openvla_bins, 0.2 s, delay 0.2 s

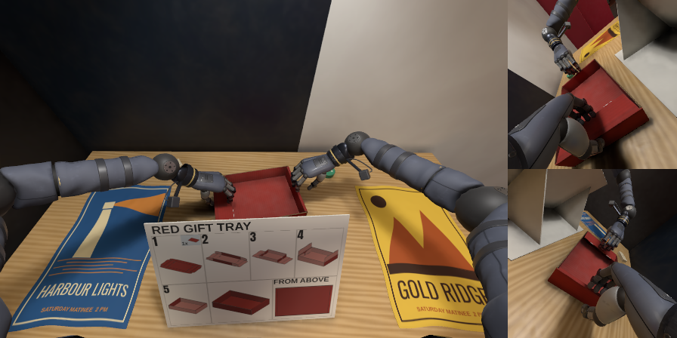R 176 65 709, -19 66 72, -97 0 -25, 32, tips 16 23 124, 21 70 126, 4 70 125, -12 70 121, -27 72 109. L -113 109 683, 10 64 76, -98 20 -4, 41, tips 15 -18 124, 21 -75 125, 4 -75 125, -13 -73 121, -27 -74 110. Base. Head 0 49. Camera 1441, 0 -66 -75

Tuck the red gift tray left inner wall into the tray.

128 128 128 128 128 128 89 128 128 128 128 128 128 128 128 128 128 128 128 128 128 128 128 128 128 128 125 131 99 128 131 128 128 127 128 128 127 128 128 128 128 128 128 128 128 128 128 128 128
